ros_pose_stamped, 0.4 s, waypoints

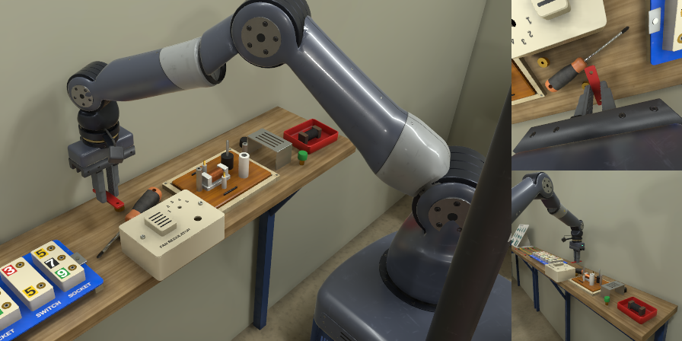R 571 321 66, 1 1 -100, -14 99 1, 17. Base. Camera -242 671 720, 61 -55 -57, -64 -76 4
pose: {position: {x: 0.5708, y: 0.3206, z: 0.0661}, orientation: {x: -0.069, y: 0.998, z: 0.004, w: 0.005}}
gripper: {position: 0.0166}
base: {forward: 0.0000, left: 0.0000, turn_left: 0.000}

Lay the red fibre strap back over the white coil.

pose: {position: {x: 0.5427, y: 0.1657, z: 0.0994}, orientation: {x: -0.067, y: 0.998, z: 0.005, w: 0.004}}
gripper: {position: 0.0001}
base: {forward: 0.0000, left: 0.0001, turn_left: 0.000}
